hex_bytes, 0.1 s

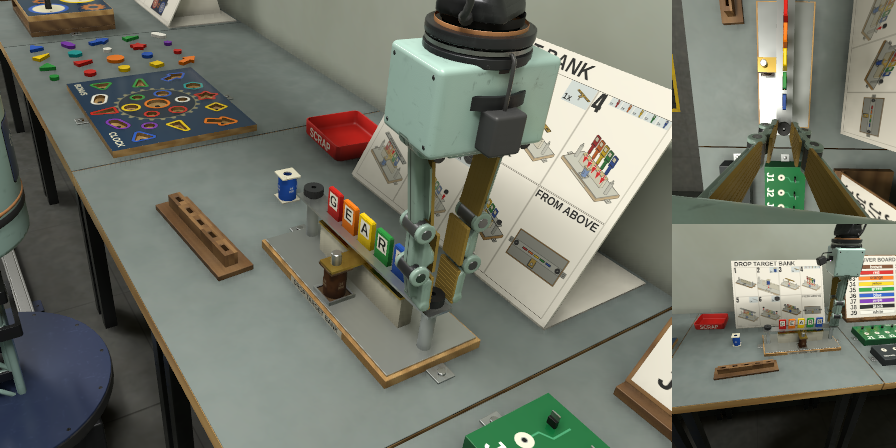R 124 400 527, 0 100 0, 91 0 41, 24. Base. Camera 506, 3 54 84, 100 -6 0

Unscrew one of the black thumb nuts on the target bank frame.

8008008008017FF606FFF800800800
